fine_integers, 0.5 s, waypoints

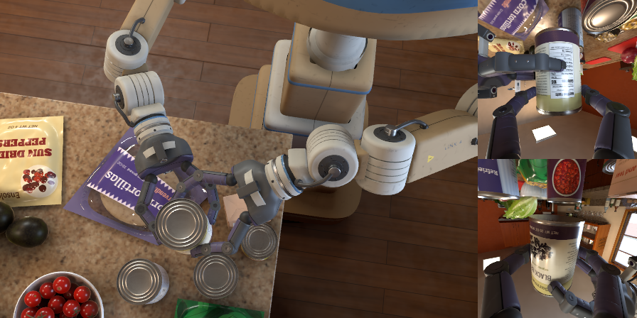R 464 -228 189, 87 50 0, -50 87 0, 65, tips 0 -46 146, 0 36 146. L 465 -223 224, 45 -79 -42, 87 49 0, 66, tips 0 44 146, 0 -39 146. Camera 561 -140 1000, -25 -3 -97, -15 99 1
46436,-22780,18876,-4096,15315,4110,6516,0,-4565,14581,0,3611,14612,46526,-22322,22413,10422,17906,-6614,6630,0,4422,14560,0,-3868,14639

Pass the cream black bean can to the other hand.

46384,-22800,18961,-4095,15308,4079,5083,0,-865,13714,0,-1122,12615,46524,-22326,22536,10288,17922,-6576,9888,0,5833,14562,0,-5700,14641
